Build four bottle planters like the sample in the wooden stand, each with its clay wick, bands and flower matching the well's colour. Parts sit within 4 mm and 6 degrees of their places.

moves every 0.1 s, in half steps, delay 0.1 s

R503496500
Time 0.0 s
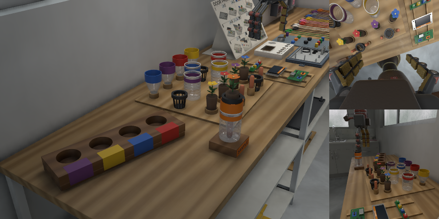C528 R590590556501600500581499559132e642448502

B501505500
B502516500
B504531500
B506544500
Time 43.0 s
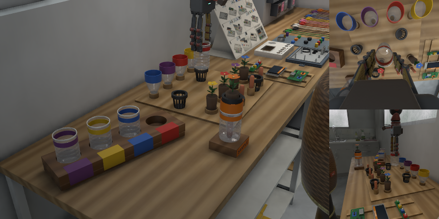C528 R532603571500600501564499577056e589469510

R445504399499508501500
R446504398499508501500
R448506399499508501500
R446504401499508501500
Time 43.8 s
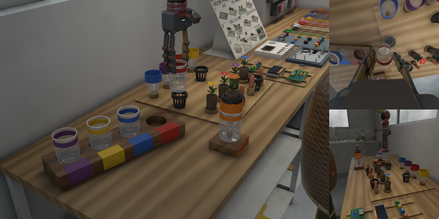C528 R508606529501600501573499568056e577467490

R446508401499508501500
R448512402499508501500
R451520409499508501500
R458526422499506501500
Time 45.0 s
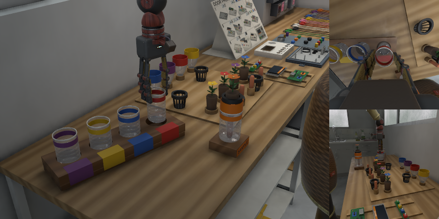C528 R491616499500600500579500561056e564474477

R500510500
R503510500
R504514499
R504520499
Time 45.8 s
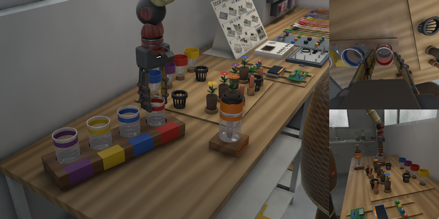C528 R491624499501600500579500561056e560478478

hold
hold
hold
hold
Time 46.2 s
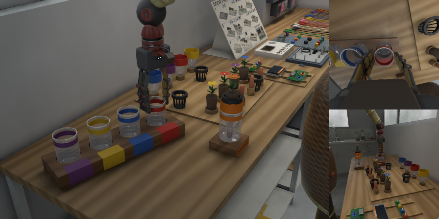C528 R491624499500600500579500561069e560478478

hold
R503492500
R501478499
R503462500
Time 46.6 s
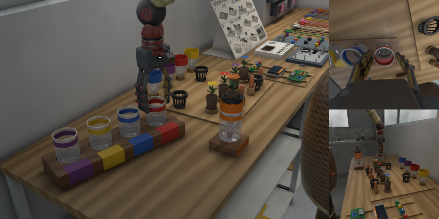C528 R491624499500600500579500561076e560478478

R504454504
R506454516500498500506
R507462544500494500500
R511472576500492500500
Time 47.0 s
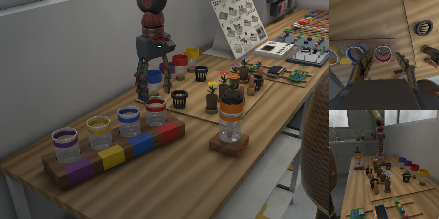C528 R491614503500600500578500563076e565473478

R514482600500490500500
R515490610500488500500
R517494613500486500500
R517496613501486501500
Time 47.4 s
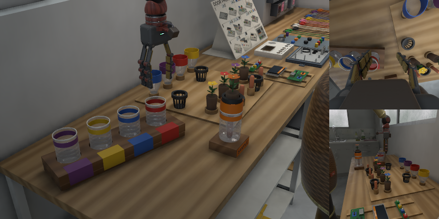C528 R494612526500600499572500569082e566475490

R516496611501486501500
R518496610503486500500
R517498613503488500500
R517498613503488500500
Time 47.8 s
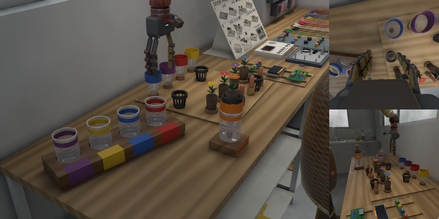C528 R497612549500600499565500576082e568480502

R517500613501488501500
R516498611501486501500
R516502606503488500500
R514506597503488500500
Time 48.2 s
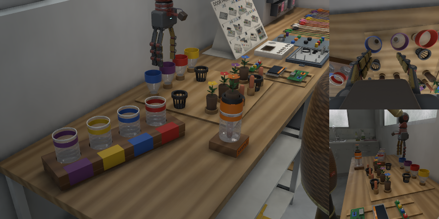C528 R500613570500600499558501581082e568486511

R513510572
R509510546501494501500
R504506520
hold
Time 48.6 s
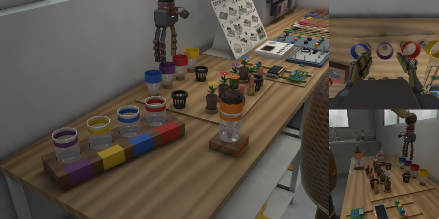C528 R502616584500600499554501584082e568494520

hold
hold
R504508499
R503520500
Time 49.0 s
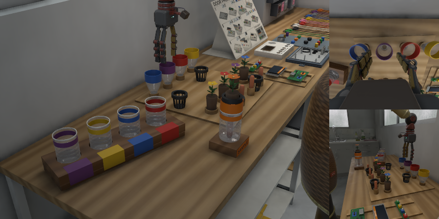C528 R501616584499600500554500584082e568495520

R503534500
R503538500
R504534499
R503520500
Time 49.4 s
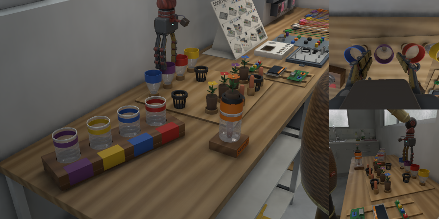C528 R502625584500600500554500584082e567499522

R503508497
hold
hold
R503496500500500500472
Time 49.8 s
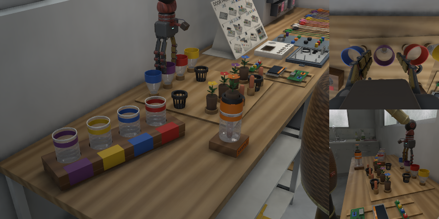C528 R502626584500600500554500584082e567500522

hold
R503496500
hold
hold
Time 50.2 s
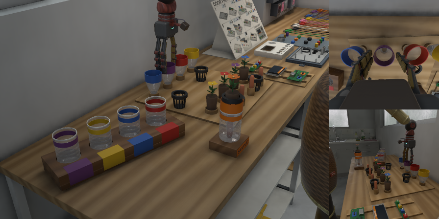C528 R501626584500600500554500584074e566500522

hold
hold
hold
R504494499
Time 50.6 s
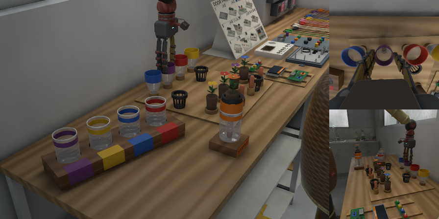C528 R501626584500600500554500584058e567500522

R504482499
R503464500
R501446499
R502436496
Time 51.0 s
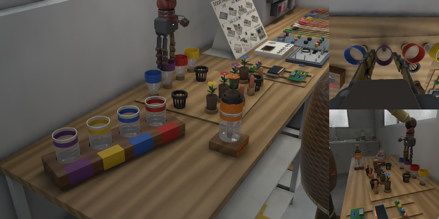C528 R502620584500600500554500584056e568497521

R498420491500502500500
R494408481
R484402464500502500500
R474410443500504500500
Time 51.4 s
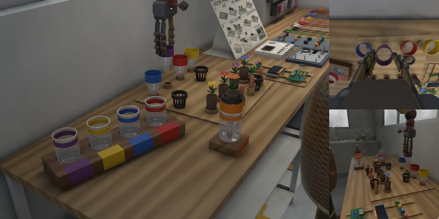C528 R499603580499600500555500584056e570487516

R463432423499506499500
R456454411499506499500
R450476405499506499500
R451488402500508500500
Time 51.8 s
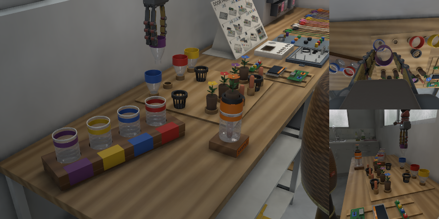C528 R490592563500600500558500581056e568480505

R452496401499508501500
R452496401499508501500
R452494401499508501500
R451496399499506501500
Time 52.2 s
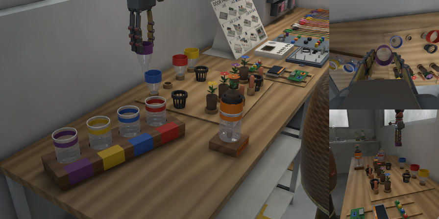C528 R479592542500600501563500577056e563478495

R449496401499506501500
R452498401497508500500
R452498401500508500500
R450496402500508500500
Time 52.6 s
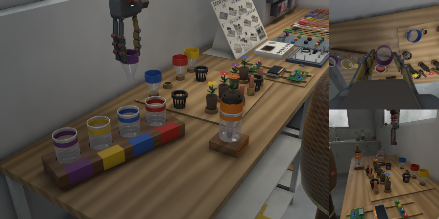C528 R469593524500600500567500574056e559479488

R449496401499506501500
R452498401499506501500
R452498401499508501500
R452496401499508501500
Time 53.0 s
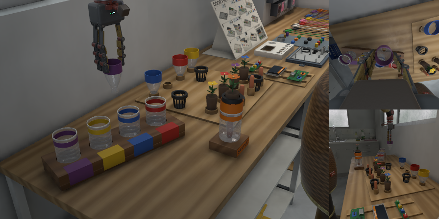C528 R456593501501600501571499570056e551483476

R452496401499508501500
R452496401499506501500
R452498401499506501500
R452498401499508501500
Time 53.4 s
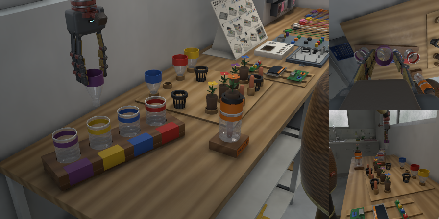C528 R445593480500600500575500567056e545489466

R452498401499508501500
R453502402499506501500
R458504414500506500500
R466510429500506500500
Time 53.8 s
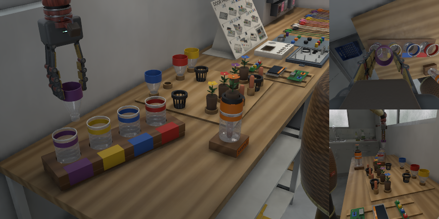C528 R436594462500600500578500563056e539497459

R481516455
R494524478
R502536496
R503546500
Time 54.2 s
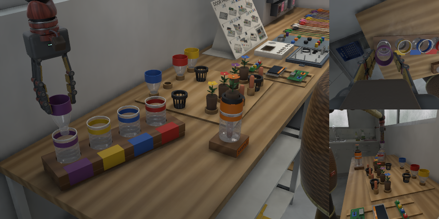C528 R431599454501600500579499561056e535505454

R506548500
R504540499
R504520499500500503500
hold
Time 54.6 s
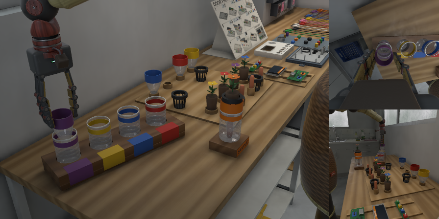C528 R431609454501600500579499561056e533510453

hold
hold
hold
hold
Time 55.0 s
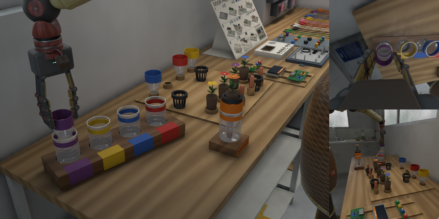C528 R431609454500600500579500561056e534509454

R503506500
R504516502
R504524502
R504522502
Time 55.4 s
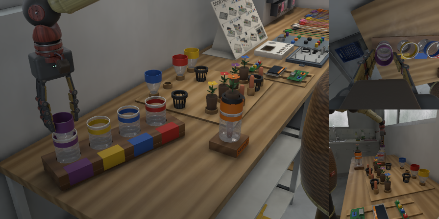C528 R431612454500600500579500561056e533511454

R504518499
R504512499500500500520
R504504499
hold
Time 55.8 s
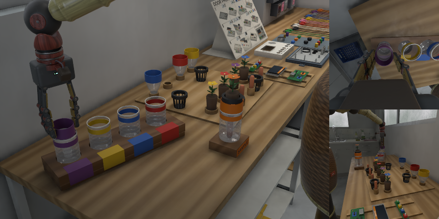C528 R431616454500600500579500561056e532514454

hold
hold
hold
hold
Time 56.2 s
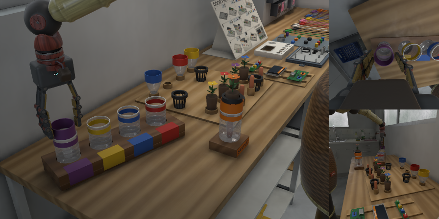C528 R431616454500600500579500561074e532514454

hold
R506492500
R506478500
R506462500
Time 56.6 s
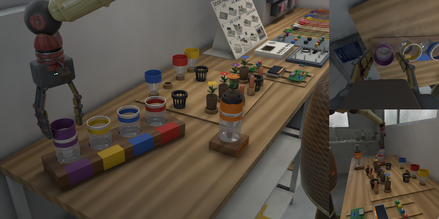C528 R431615454500600500579500561077e533513454

R509454508
R517458522500500500506
R531468550500498500500
R547478576500496500500
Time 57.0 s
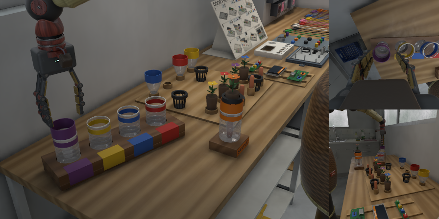C528 R434607459500600500579500562077e535505456

R557488594500494500500
R561492598500494500500
R561498598500494500500
R558500598501494499500
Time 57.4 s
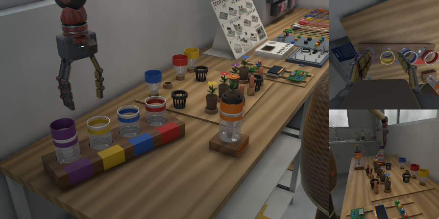C528 R446606479499600499576501565083e543494467

R559502600501494499500
R559500600501494499500
R559500600
R559500600501496499500
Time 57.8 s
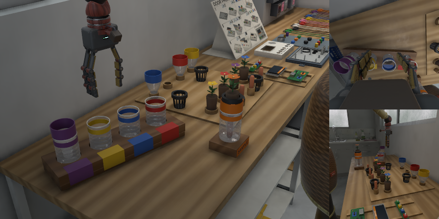C528 R457607500500600499573500568083e549489477

R559502600501494499500
R559500600501494501500
R559500600501494501500
R559500600501494499500
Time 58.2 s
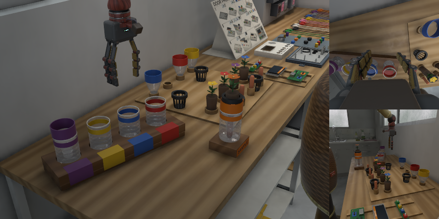C528 R468608519499600499571501571083e553486485

R559500600501494499500
R559502600501494499500
R559500600
R559500600500496500500
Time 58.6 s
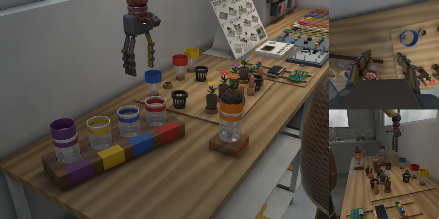C528 R481609543500600500567500574083e560485498

R559500600501494501500
R559500600503494500500
R558500598501494499500
R558502598501494499500
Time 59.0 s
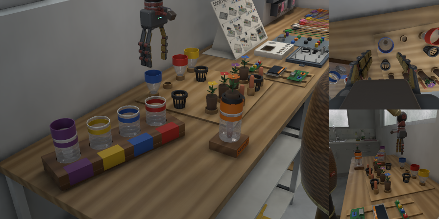C528 R492610561500600500565501576083e565486506

R559502600501494499500
R559500600503494500500
R559500600501494501500
R559502597500494500500
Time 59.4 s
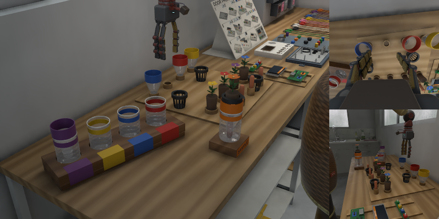C528 R504611582500600500561500579083e570489517

R558502598
R558502598503496500500
R561502598503494500500
R559502597503494500500
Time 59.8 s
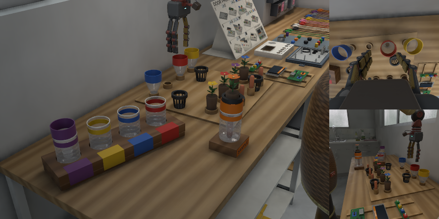C528 R517612606500600499558500582083e577498531

R557504594501494501500
R552510585500494500500
R539512565
R525514540503498500500
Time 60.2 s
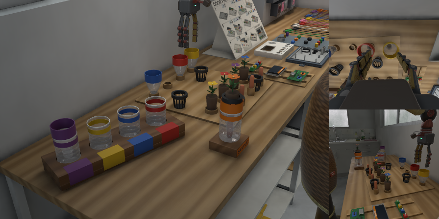C528 R527614622500600499554501584083e581505539

R513508515
R507498502
hold
hold
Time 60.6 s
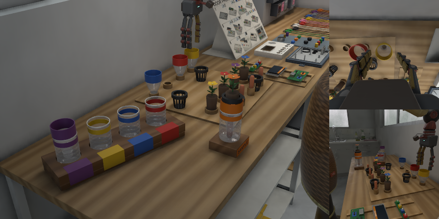C528 R529616626500600500554500584083e582509542

hold
hold
R500498497
hold
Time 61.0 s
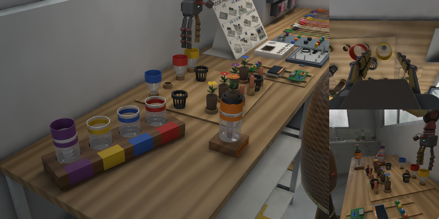C528 R529616626500600500554500584083e582509542

hold
hold
R504506499
R504520499
R504534499
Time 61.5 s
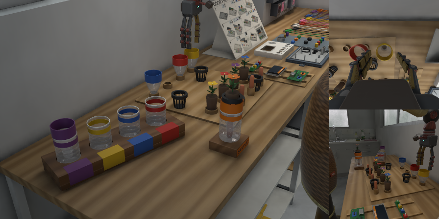C528 R529618626500600500554500584082e582511542

R503536500
R504532499
R504524499
R503510497
